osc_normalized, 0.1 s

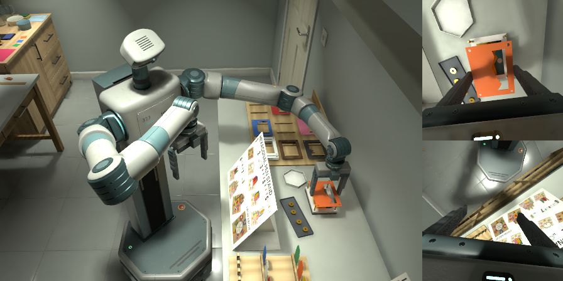R 359 -45 336, 0 0 -100, 0 100 0, 128. L 709 394 91, 0 0 -100, 69 72 0, 104. Base. Camera 1036 -586 1227, -54 52 -67, 71 71 -3

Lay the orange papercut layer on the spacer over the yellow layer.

[0.000, 0.000, 0.000, 0.000, 0.000, 0.000, -1.00, -0.009, 0.012, -0.001, 0.000, 0.000, 0.000, -0.57, 0.000, 0.000, 0.000]
